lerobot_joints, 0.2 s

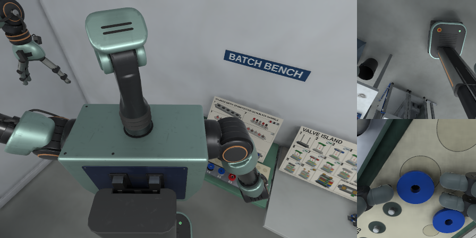R joints -9 27 82 28 -73 -16, 349 -413 814, 0 1 -100, 98 21 0, 46, tips 0 -32 130, 12 31 131, -12 31 130. L joints 18 131 117 -46 90 -70, 339 392 1446, 0 0 -100, 0 -100 0, 126, tips 0 75 145, 12 -74 147, -12 -74 147. Torso joints 903. Base. Camera -235 -92 1882, 66 0 -75, 0 -100 1
{"right_j1.pos": -9.1, "right_j2.pos": 26.6, "right_j3.pos": 81.7, "right_j4.pos": 27.8, "right_j5.pos": -73.4, "right_j6.pos": -16.1, "right_grip.pos": 36, "right_thumb_x.pos": 0.0, "right_thumb_y.pos": -31.9, "right_thumb_z.pos": 129.9, "right_index_x.pos": 11.5, "right_index_y.pos": 30.7, "right_index_z.pos": 130.6, "right_middle_x.pos": -11.5, "right_middle_y.pos": 30.8, "right_middle_z.pos": 130.5, "left_j1.pos": 18.0, "left_j2.pos": 131.3, "left_j3.pos": 116.8, "left_j4.pos": -45.5, "left_j5.pos": 89.6, "left_j6.pos": -70.2, "left_grip.pos": 100, "left_thumb_x.pos": 0.0, "left_thumb_y.pos": 75.2, "left_thumb_z.pos": 145.4, "left_index_x.pos": 11.5, "left_index_y.pos": -74.1, "left_index_z.pos": 146.5, "left_middle_x.pos": -11.5, "left_middle_y.pos": -74.1, "left_middle_z.pos": 146.5, "t1.pos": 902.5, "forward.pos": 0.0, "left.pos": 0.0, "turn_left.pos": 0.0}

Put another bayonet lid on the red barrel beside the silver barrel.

{"right_j1.pos": -9.2, "right_j2.pos": 26.4, "right_j3.pos": 81.7, "right_j4.pos": 27.2, "right_j5.pos": -73.3, "right_j6.pos": -15.9, "right_grip.pos": 36, "right_thumb_x.pos": 0.0, "right_thumb_y.pos": -32.6, "right_thumb_z.pos": 130.0, "right_index_x.pos": 11.5, "right_index_y.pos": 30.8, "right_index_z.pos": 130.5, "right_middle_x.pos": -11.5, "right_middle_y.pos": 30.5, "right_middle_z.pos": 130.3, "left_j1.pos": 18.1, "left_j2.pos": 131.2, "left_j3.pos": 116.9, "left_j4.pos": -45.6, "left_j5.pos": 89.6, "left_j6.pos": -70.2, "left_grip.pos": 100, "left_thumb_x.pos": 0.0, "left_thumb_y.pos": 75.2, "left_thumb_z.pos": 145.4, "left_index_x.pos": 11.5, "left_index_y.pos": -74.1, "left_index_z.pos": 146.5, "left_middle_x.pos": -11.5, "left_middle_y.pos": -74.1, "left_middle_z.pos": 146.5, "t1.pos": 902.5, "forward.pos": 0.0, "left.pos": 0.1, "turn_left.pos": 0.0}
